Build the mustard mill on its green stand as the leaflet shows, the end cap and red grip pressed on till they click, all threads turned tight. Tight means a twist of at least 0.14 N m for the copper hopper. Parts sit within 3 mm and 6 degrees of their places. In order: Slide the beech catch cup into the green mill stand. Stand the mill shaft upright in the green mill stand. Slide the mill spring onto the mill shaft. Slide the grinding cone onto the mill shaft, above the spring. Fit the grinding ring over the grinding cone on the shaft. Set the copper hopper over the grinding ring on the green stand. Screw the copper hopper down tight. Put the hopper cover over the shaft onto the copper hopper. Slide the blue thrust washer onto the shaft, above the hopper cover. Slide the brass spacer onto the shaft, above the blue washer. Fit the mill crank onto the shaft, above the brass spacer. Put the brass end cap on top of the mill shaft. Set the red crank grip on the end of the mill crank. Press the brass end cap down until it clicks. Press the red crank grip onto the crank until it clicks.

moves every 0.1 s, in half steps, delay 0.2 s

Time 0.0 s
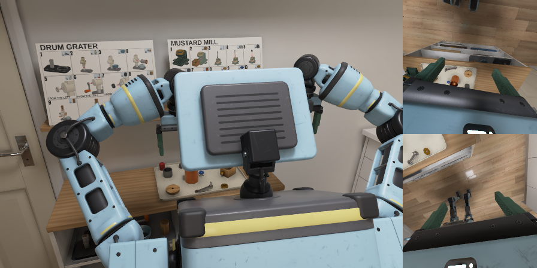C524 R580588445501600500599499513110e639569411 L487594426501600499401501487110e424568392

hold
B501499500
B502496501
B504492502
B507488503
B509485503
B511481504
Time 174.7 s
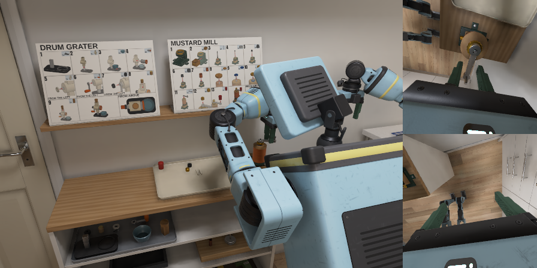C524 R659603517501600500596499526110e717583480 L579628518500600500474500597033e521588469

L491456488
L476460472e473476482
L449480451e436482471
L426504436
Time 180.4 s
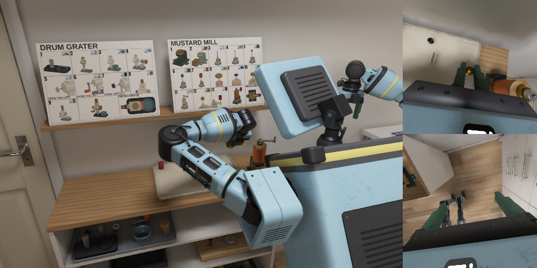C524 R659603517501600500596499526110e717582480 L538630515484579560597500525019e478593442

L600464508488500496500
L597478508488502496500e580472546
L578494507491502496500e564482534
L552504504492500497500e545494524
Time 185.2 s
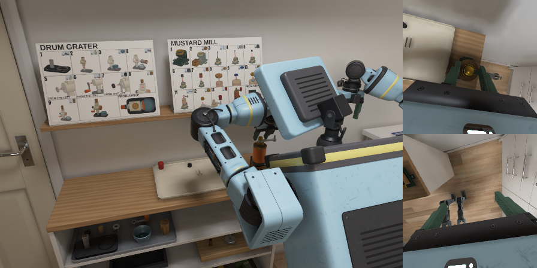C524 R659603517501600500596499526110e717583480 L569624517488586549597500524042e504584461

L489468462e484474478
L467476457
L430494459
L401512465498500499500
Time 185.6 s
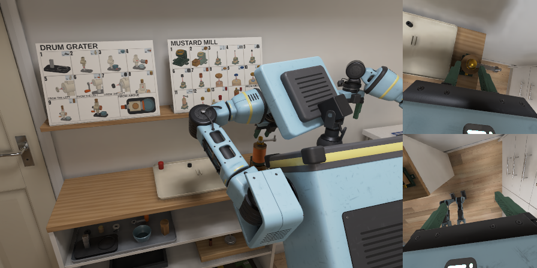C524 R659603517501600500596499526110e717583480 L567618511488586549597500524042e502580458

L387522474
L385526480497498500500e415536430
L387530487e423538426
L386532494502500501500e431546425
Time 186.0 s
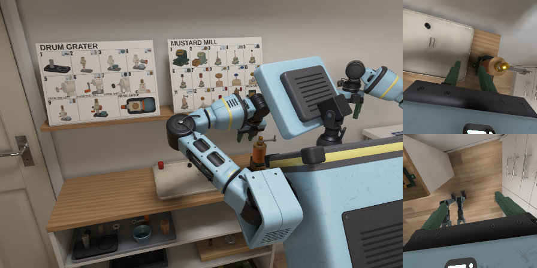C524 R659603517501600500596499526110e717583480 L545621504488587549597499524042e485585447

L386532504508500503500e436544419
L386532511515500504500
L385532518522500507500
L386532524530500510500
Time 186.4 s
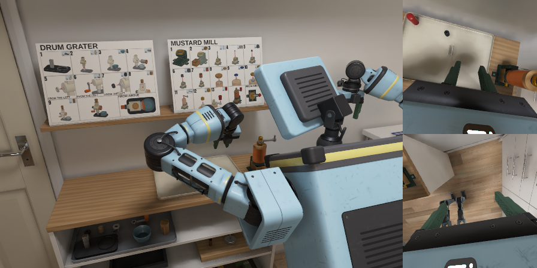C524 R659603517501600500596499526110e717583480 L520628504487585552597499525042e469594430

L387530532536500510500
L391530537538500509500
L394532540533500510500
L396536541524500508500
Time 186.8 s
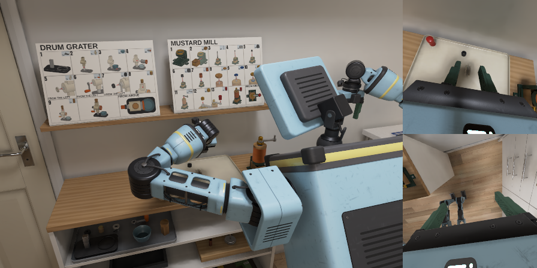C524 R659603517501600500596499526110e717583480 L495635510483569570597499524042e460606411

L397542542509500502500
L398546541494498498500e500502507
L401550538479498494500
L406550534469500491500
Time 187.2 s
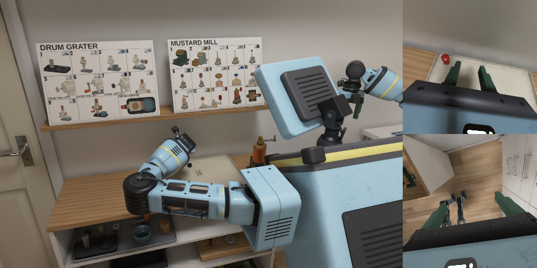C524 R659603517501600500596499526110e717583480 L472644519480560578597500524042e458613402

L429544524467500490500
L453530512473500492500
L478514506484500495500
hold
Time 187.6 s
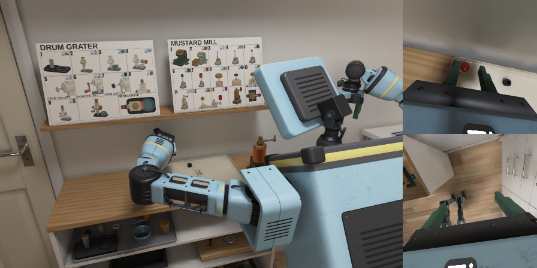C524 R659603517501600500596499526110e717583480 L453654525484576563597500525042e460612412

hold
hold
L500500500
hold
hold
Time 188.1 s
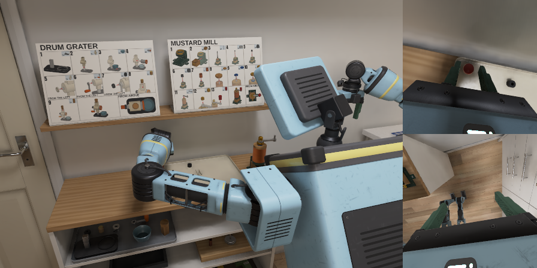C524 R659603517501600500596499526110e717583480 L452655526485579560597500525042e461612415

L500514503500498500500
L499528504
L500534507500498503500
L498528506
L500516503500500500500
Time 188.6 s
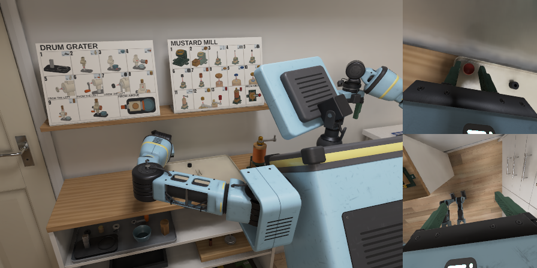C524 R659603517501600500596499526110e717583480 L452659526484579560597500526042e461613416

L499504502
hold
hold
L500500500500500500460
L500500500500500500460
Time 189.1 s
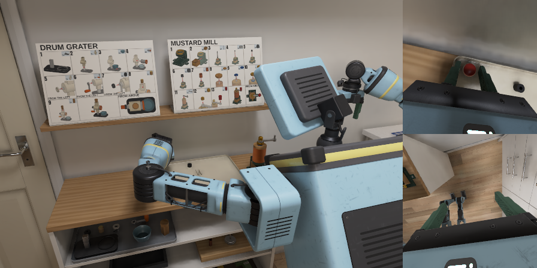C524 R659603517501600500596499526110e717583480 L451662527483579560597501526042e461614417

L500500500500500500467
hold
hold
hold
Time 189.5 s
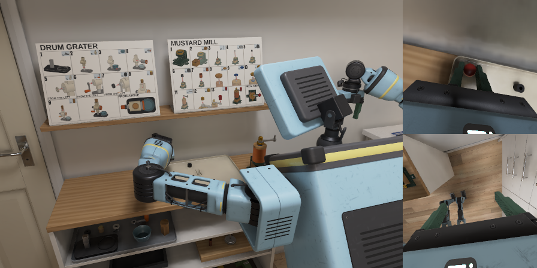C524 R659603517501600500596499526110e717583480 L451662527483579560597501526027e461614417

L503488500
L510478497
L536474492
L565476484e497484488
L588472474
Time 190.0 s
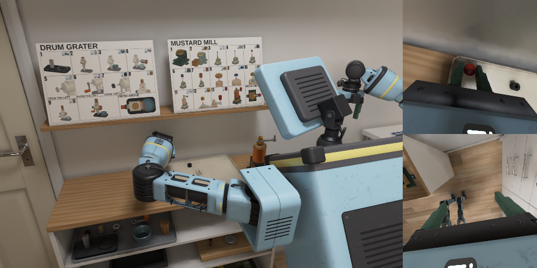C524 R659603517501600500596499526110e717583480 L453659527483579560597501526027e461613417

L601468467
L608466461
L607462459
L607460459500500500500
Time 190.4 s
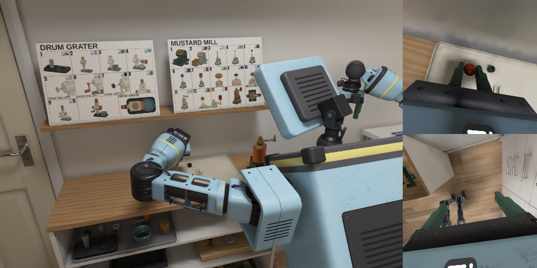C524 R659603517501600500596499526110e717582480 L474652520483578560597501526027e460610414

L608460461e506474515
L608460464
L610458465494502498500
L611460467484506495500
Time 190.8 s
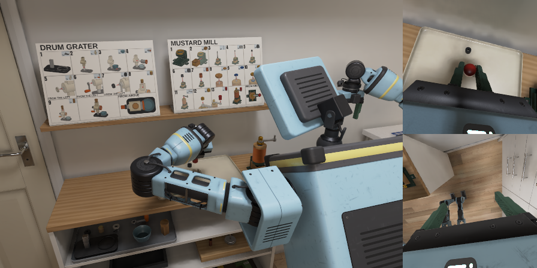C524 R659603517501600500596499526110e717583480 L497644511483578560597501526027e461606414

L613462468473508492500
L615462475476512495500e542448570
L616458483488516499500e546450565
L617456491509518502500e545458557
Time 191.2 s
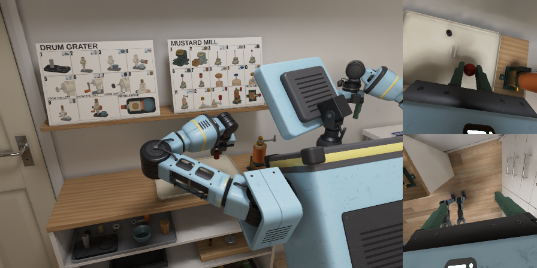C524 R659603517501600500596499526110e717583480 L521635503488586550598501522027e466599426

L616454500524520501500e548460549
L616454510524520501500
L616458516514516501500
L615462525506512499500
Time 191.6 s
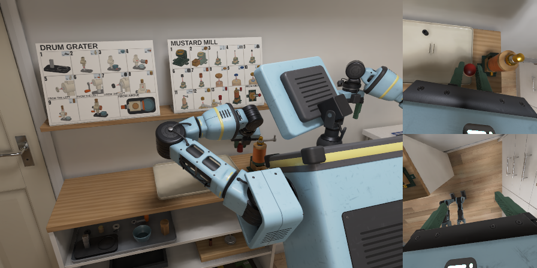C524 R659603517501600500596499526110e717583480 L547625502495581559600501508027e477588439

L613464531500508500500
L608466537e599466555
L598472542e597470544
L576480538
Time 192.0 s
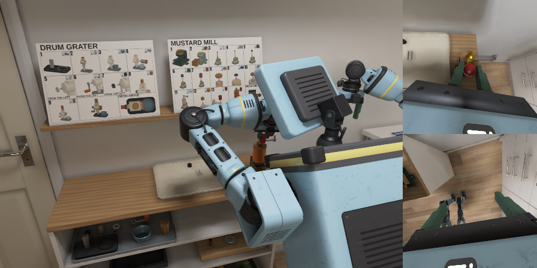C524 R659603517501600500596499526110e717583480 L572616507499579561600501500027e495581453

L551488529
L524494518
L505498506
hold
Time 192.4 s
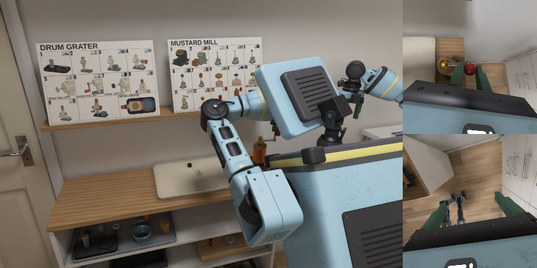C524 R659603517501600500596499526110e717583480 L587613515499579562600501500027e513576461

hold
L500500500
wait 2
L497502510
L494504521498502503500
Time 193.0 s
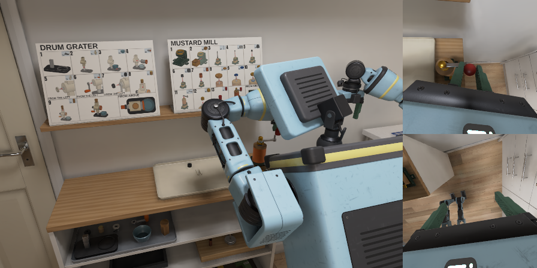C524 R659603517501600500596499526110e717583480 L587613515499579562600501500027e513576461

L493506525499502504500
L495506524499500504500
L496506515
L499508504
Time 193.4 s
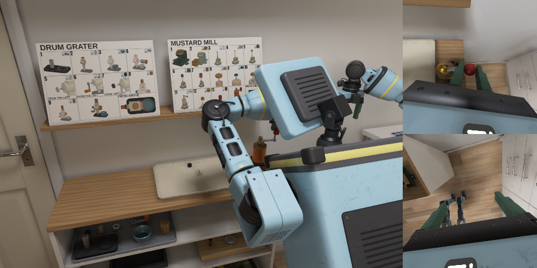C524 R659603517501600500596499526110e717583480 L586613519498579561600503499027e514577462

L500514500
L498522499
L498524499
L496526499
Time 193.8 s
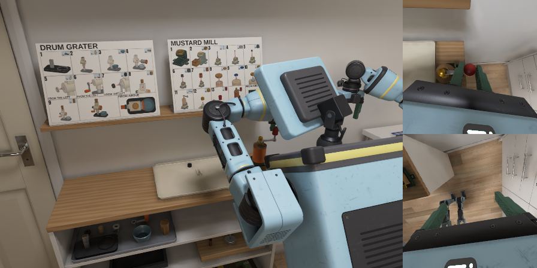C524 R659603517501600500596499526110e717583480 L586615520497579561600504500027e514579463

L494518501
hold
hold
hold
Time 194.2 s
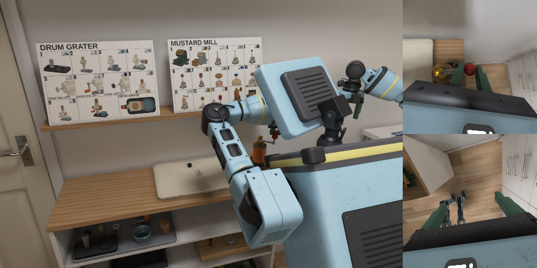C524 R659603517501600500596499526110e717583480 L586619521498579561600503499027e513581464

L497494500
L497480500
L500472500e506480492
L501472498
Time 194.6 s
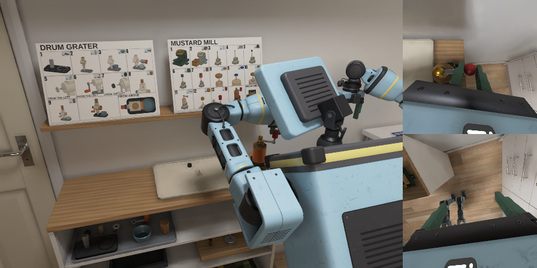C524 R659603517501600500596499526110e717583480 L586618520498579561600503500027e514580464

L501484498
hold
hold
hold
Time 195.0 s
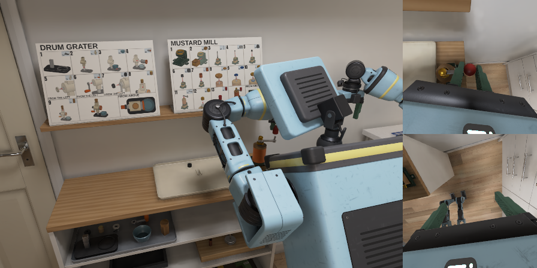C524 R659603517501600500596499526110e717583480 L586614520497579561600504500027e515577462

hold
L505500486
L511500473
L513498467
L511500469
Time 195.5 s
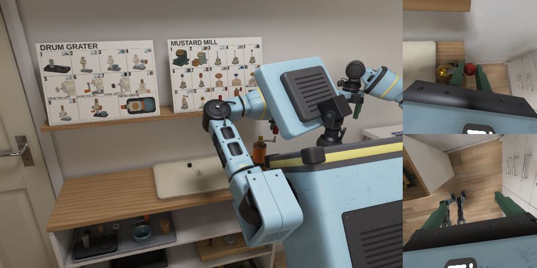C524 R659603517501600500596499526110e717583480 L586614519497579561600504500027e515577462

L507500480
hold
hold
hold
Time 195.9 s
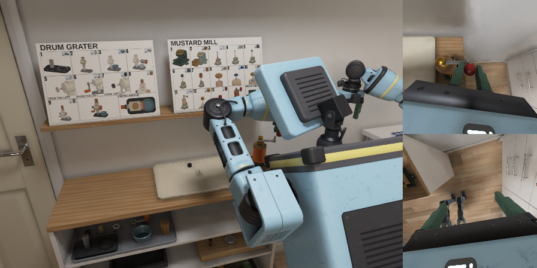C524 R659603517501600500596499526110e717583480 L589613513497579561600504500027e515576462

hold
L499502514499500504500
L497506530497500510500
L496506538497500513500
L497506533497500513500
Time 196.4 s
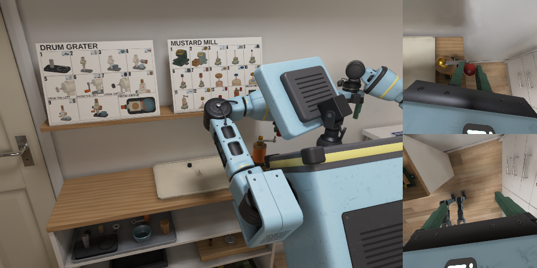C524 R659603517501600500596499526110e717583480 L589613514496579561600505500027e516576462

L497508520
L498510506
L497516500
L497522500
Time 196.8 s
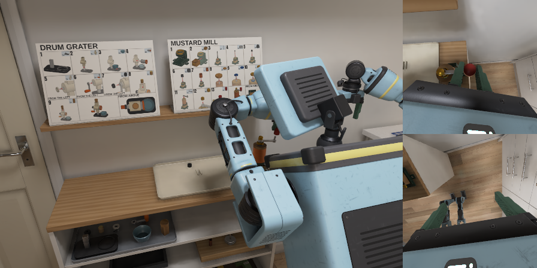C524 R659603517501600500596499526110e717583480 L588615521489580559599514499027e521576464

L497524500
L496524499e494504501
L494518498
hold
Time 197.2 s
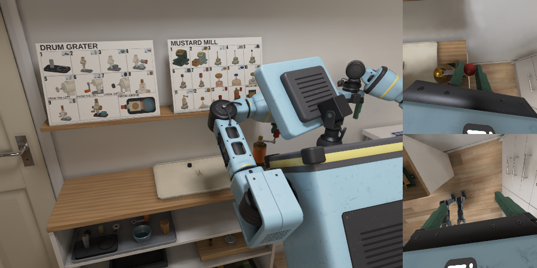C524 R659603517501600500596499526110e717583480 L588619521490580560599513499027e520578465

hold
hold
L496502502
L497490500
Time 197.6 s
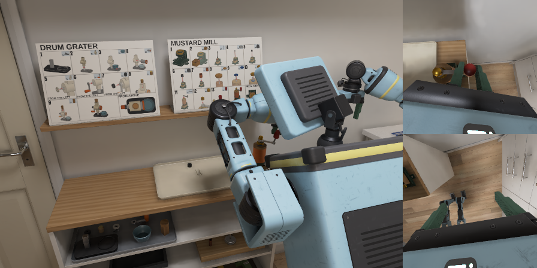C524 R659603517501600500596499526110e717583480 L588619521490579560599513499027e519578464

L499482502
L502478501
L503484500
hold
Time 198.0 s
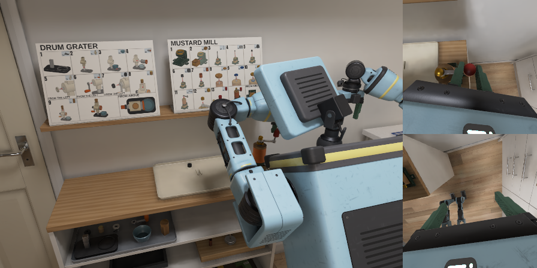C524 R659603517501600500596499526110e717583480 L588617521489580559599513500027e520577464

hold
hold
hold
L500502500498500506500
L500504500496500512500
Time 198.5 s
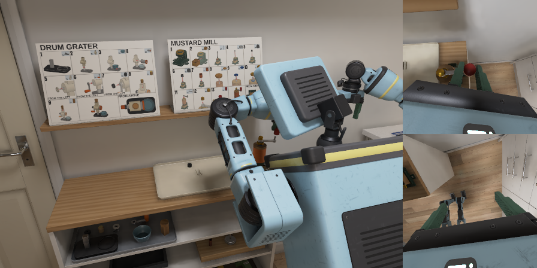C524 R659603517501600500596499526110e717583480 L588615521489580559599513499027e521576464

L500504500495500514500
L498504499496500512500
L498502499500500507500
hold
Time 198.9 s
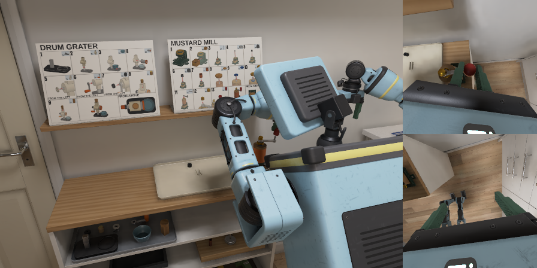C524 R659603517501600500596499526110e717583480 L588616521483581557598521499027e524575464

L500500500
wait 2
L500504500
L497508500
L497512500
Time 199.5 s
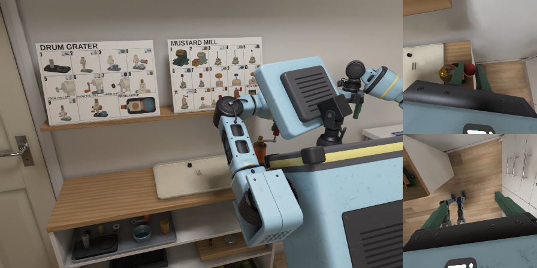C524 R659603517501600500596499526110e717583480 L588616521481580557597523499027e525575464

L497514500
L498514499
L498514499
L497514500
